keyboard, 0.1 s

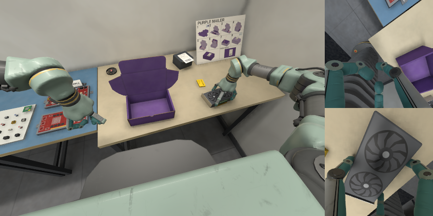R 370 601 501, 0 100 1, 38 1 -92, 125, tips 0 -70 150, 58 40 146, -59 40 146. L -279 440 232, 0 100 0, -22 0 98, 10, tips 0 0 147, 16 -10 109, -17 -9 108. Base. Head -13 55. Camera 628, 0 82 57, 100 0 0

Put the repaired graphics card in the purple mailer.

R> x15 index 0 -5 0 middle 1 -4 0
